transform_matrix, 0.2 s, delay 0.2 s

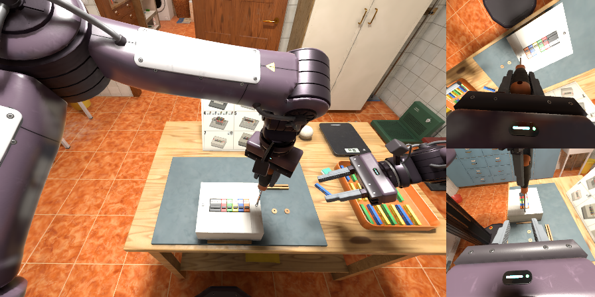R 380 -263 232, 1 86 -51, 100 -1 1, 46. L 401 -107 247, 0 0 -100, 56 83 0, 33. Base. Camera 134 -3 651, 67 1 -74, 1 -100 0
right matrix: 0.001 1.000 0.013 0.380 0.510 -0.012 0.860 -0.263 0.860 0.006 -0.510 0.232; gripper: 0.046
left matrix: -0.829 0.560 0.000 0.401 0.560 0.829 0.002 -0.107 0.002 0.002 -1.000 0.247; gripper: 0.033
base: 0.000 0.000 0.000

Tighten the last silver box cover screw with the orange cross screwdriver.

left matrix: -0.853 0.522 0.000 0.402 0.522 0.853 -0.004 -0.106 -0.002 -0.004 -1.000 0.247; gripper: 0.000
